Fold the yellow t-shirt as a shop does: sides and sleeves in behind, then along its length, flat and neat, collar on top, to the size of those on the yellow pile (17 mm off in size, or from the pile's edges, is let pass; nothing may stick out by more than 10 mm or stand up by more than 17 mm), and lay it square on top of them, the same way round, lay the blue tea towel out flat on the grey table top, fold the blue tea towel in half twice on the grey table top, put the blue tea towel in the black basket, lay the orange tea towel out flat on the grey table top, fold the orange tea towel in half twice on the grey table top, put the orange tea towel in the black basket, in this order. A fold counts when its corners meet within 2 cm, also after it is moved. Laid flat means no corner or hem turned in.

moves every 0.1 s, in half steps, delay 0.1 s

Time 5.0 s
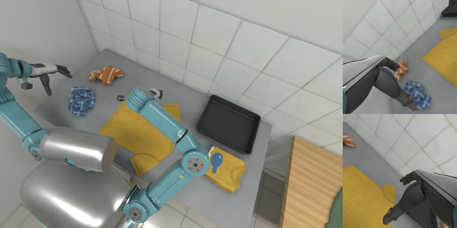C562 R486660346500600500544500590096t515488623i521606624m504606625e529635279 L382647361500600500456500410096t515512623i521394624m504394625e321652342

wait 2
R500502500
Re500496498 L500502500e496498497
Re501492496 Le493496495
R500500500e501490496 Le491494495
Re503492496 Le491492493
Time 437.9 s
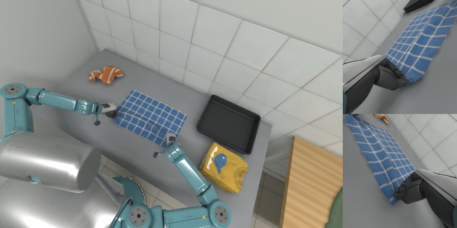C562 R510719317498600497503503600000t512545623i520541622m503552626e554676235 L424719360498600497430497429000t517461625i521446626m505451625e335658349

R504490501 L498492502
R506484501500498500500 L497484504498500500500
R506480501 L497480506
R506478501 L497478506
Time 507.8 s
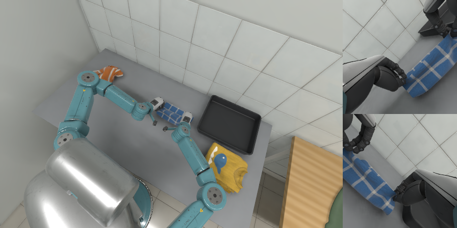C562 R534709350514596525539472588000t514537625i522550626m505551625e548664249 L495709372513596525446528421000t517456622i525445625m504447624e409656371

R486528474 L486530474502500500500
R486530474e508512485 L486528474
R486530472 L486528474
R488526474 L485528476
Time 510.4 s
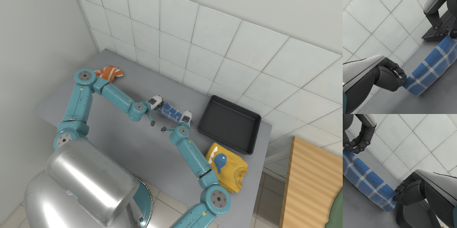C562 R533699349517594530538466586000t514537625i522550626m505551625e550660248 L494699371517594530447534422000t517456622i525445625m504447624e408652371

R516460529505500497500 L516460529507500497500
R518464531507500497500 L516464531505500497500
R519464533507500497500 L519466535507500497500
R521464535507500495500 L521466537507500497500e504484499
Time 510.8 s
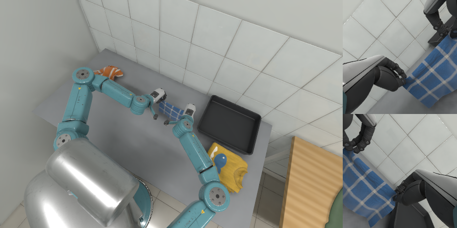C562 R537690355519592533537462585000t514537625i522550626m505551625e548656250 L497690377519593533448538424000t517456622i525445625m504447624e408650371

R523470538507500495500 L521468537507500495500
R522476540508498497500 L520474539507500495500
R522484542508500497500e479494521 L522484542507500497500
R522492542507500495500 L524492542508500497500
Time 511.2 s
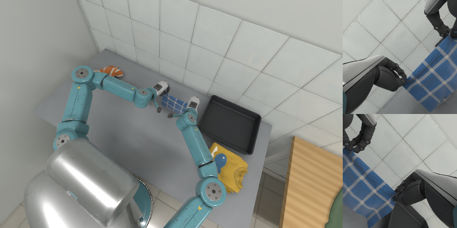C562 R541684362521590537536458583000t514537625i522550626m505551625e544654255 L501684384521591537449542425000t517456622i525445625m504447624e409647370

R522496542507500495500 L522498542509500495500
R524502542509500495500 L522502542507500495500
R524504540508500497500 L522504542507500495500
R521504537507500497500 L521504537507500495500
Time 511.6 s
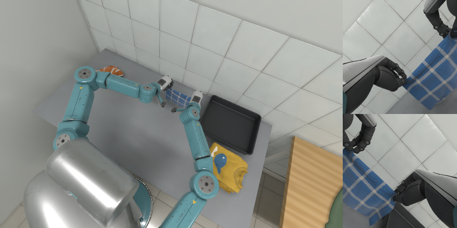C562 R546682373524587542534452581000t514537625i522550626m505551625e538655260 L507682395523588542450548428000t517456622i525445625m504447624e411648370

R518504531505500497500 L518504531507500497500
R513504524505500497500 L513504524
R510504516 L508504515502500498500
R505502509502500498500 L503502508
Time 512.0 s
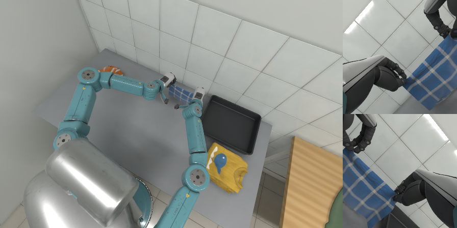C562 R550683379525586545533449579000t514537625i522550626m505551625e531656266 L511683401525585545451552430000t517456622i525446625m504447624e414650371

L501500504
hold
hold
hold
